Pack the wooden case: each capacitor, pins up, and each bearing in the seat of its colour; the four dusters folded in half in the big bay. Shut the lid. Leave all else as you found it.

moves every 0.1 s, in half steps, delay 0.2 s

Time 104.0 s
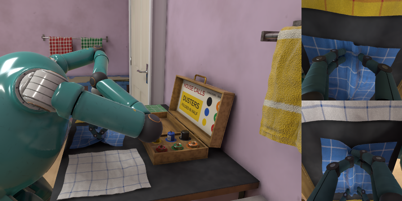C514 R452595456500600500403500477000t500509640i512507643m488508644e502568411 L443601501500600500597500523028t500523645i512479647m488478647e426515568

Lt500494500i500506500m500506500
Lt500495500i500505500m500505500
Lt500495500i500505500m500505500
Lt500495500i500506500m500506500
Lt500495500i500506500m500505500
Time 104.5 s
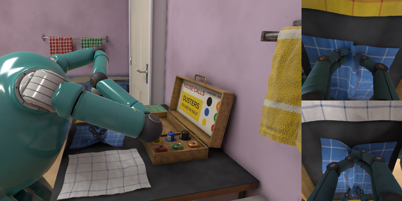C514 R452595456500600500403500477000t500510640i512507643m488508644e502568411 L443600501500600500597500523013t500515646i512486647m488485647e426515568

Lt500495500i500506500m500506500
Lt500495500i500506500m500506500
Lt500495500i500506500m500506500
Lt500494500i500506500m500506500
Lt500493499i500507499m500507499
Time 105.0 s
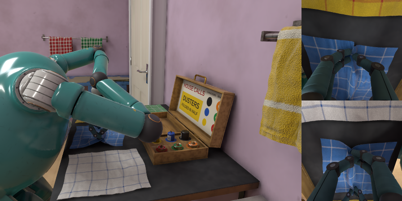C514 R452595457500600500403500477000t500510640i512507643m488508644e502568411 L443600501500600500597500523000t500509646i512493647m488493647e426515568

Lt500492496i500507497m500507497
Lt500481490i500516492m500516492
Lt500472483i500522488m500523488
Lt500470481i500523487m500524487
hold
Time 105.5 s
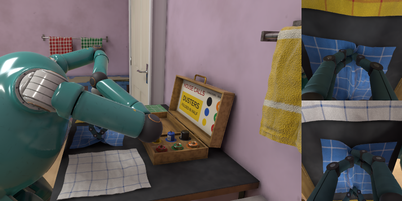C514 R452595457500600500403500477000t500510640i512507643m488508644e502568411 L443600501500600500597500523000t500508646i512497647m488495647e426514568

hold
Lt500471482
hold
R500498500 L500498500
R502496501 L500492500
R502492501e507484499 L500484500
R504488500e512472499 L502476501t500473483
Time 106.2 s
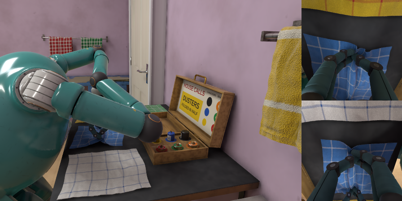C514 R452595457500600500403500477000t500510640i512507643m488508644e502568411 L443600501500600500597500523000t500506645i512500646m488495647e425514568

R504486500e513470499 L504472502
R504484500e512470499 L505472502
R506482501e512468499 L505470502
R508482501e511466496 L508470501
R510482502e511466494 L508472501
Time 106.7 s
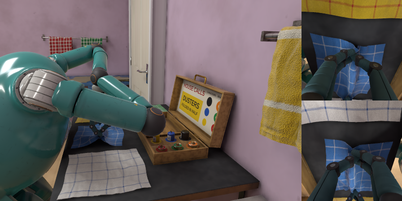C514 R453591457500600500403500476000t500510640i512507643m488508644e505559410 L443593501500600500597500523000t500505645i512500646m488495647e423509569

R512480503e510464493 L510472502
R514478504e510460491 L512474503
R515476505e512450488 L515474505
R516476503e511446485 L515476505
R516474503e509444484 L515476505
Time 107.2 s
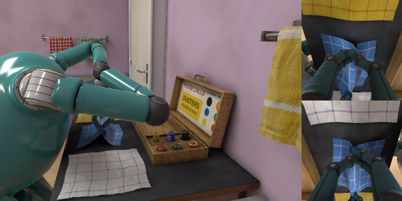C514 R457586457500600500403500476000t500510640i512506643m488508644e508549408 L446585502500600500597500523000t500505645i512500646m488495647e420505568

R515474505e510444482 L516476503
R515476505e504444486 L516476503
R516474503e502454486 L517474505
R516474503e501470487 L515474505501500498500
R515476505 L516476503
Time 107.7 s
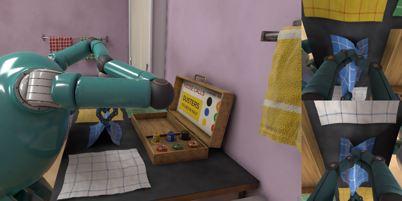C514 R461579459500600500403500476000t500510640i512506643m488508644e510534404 L450578503499600500597501523000t500505645i512500646m488495647e419502568

R517474505e499474493 L516476503t500482488i500512493m500517490
R517474505e499462487 L515474505
R516476503e497462486 L515474505
R514476502t500509491 L515476505t500507503i500490504m500495501
R512478503 L514480502
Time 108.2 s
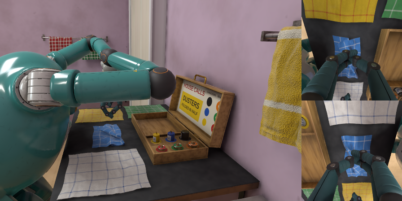C514 R465572460500600500403500476000t500510640i512506642m488508644e510526401 L455571504500600500597500523000t500498642i512506643m488501645e418499567

R511484505 L510486502m500496501
R507490503t500505495i500495498m500492496 L505490502t500499500i500498501m500503498
R504494500t500500499i500501501m500497499 L504494502t500501500i500497501m500503499
Rt500494502i500506503m500503501 Lt500504501i500495502m500500499
Rt500489504i500511504m500508503 Lt500507502i500493503m500498501
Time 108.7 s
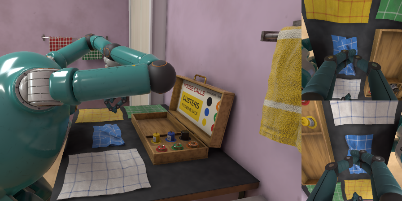C514 R468568460500600500403500476000t500508639i512505642m488507643e509524400 L457567505500600500597500523000t500499642i512503644m488498646e418498567

Lt500506502
Rt500490504 L500500500t500505502
Ri500510503
Rt500493503i500502502m500500501 Lt500505501i500492503
Rt500496502i500498501m500497501 Lt500506501
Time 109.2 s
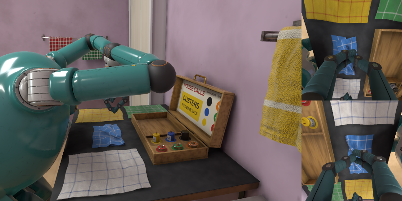C514 R468567460500600500403500476000t500498642i512514646m488514646e509524400 L458567505500600500597500523000t500500642i512503643m488498646e418498567

Rt500498502 Lm500498500
Ri500495500m500495500 Li500491504
R500502500t500487501i500504500m500505500 Lt500507502i500489505m500495501
R500508500t500479500i500514500m500515500 L498504499t500518504i500478506m500485503
R502516501t500475500i500522500m500523500 L495508496t500532504i500466506m500472503
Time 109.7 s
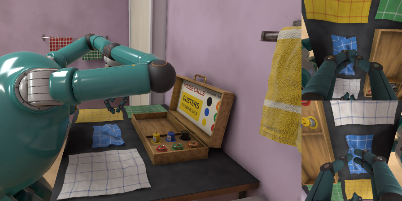C514 R468567460500600500403500476001t500493645i512512647m488511647e509524400 L458567505500600500597500523000t500501641i512504642m488498645e418498567

R503522499t500482500 L492514494t500536503i500459506m500469502
R503528499 L489516495t500525501i500471502m500478500
R503530499 L489518495t500511500i500487500m500489499
R504530500 L490518493t500502500i500496499m500497499
R503530497t500499500 L488518493i500500499m500500499
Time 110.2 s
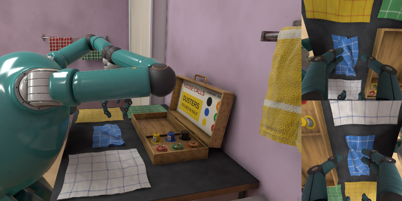C514 R469573460500600500403500476050t500466646i512533647m488533647e510528399 L456570503500600500597500523053t500536644i512466648m488467648e419499567

R503530497 L487518494i500501499
R504528500 L489516495t500499500
R504528500 L490516493t500498501
R503530499 L490518493i500501500m500501500
R503530497 L489518495
